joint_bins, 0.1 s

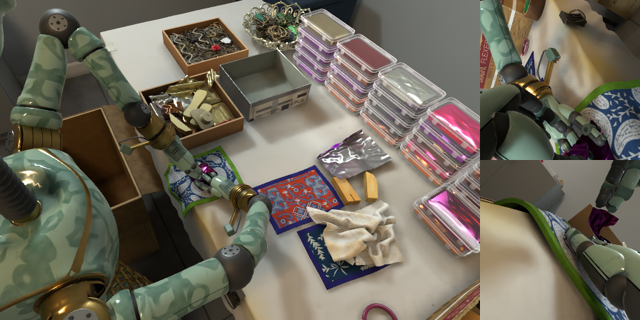R joints 82 5 58 53 1 -46 -109, 404 84 710, -3 39 -92, -22 90 38, 25, tips 47 87 62, 23 120 81, 4 129 86. L joints 143 42 26 138 42 19 -138, 356 108 812, 37 11 -92, -29 96 0, 18, tips 13 -18 104, 13 -60 106, 6 -37 62. Torso joints 546. Camera 192 -335 1476, 34 50 -79, 87 -50 6

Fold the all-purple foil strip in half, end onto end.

128 128 128 128 128 128 128 71 128 128 128 128 128 128 128 128 127 144 97 101 113 145 80 128 57 128 128 128 128 128 128 128 128 128 128
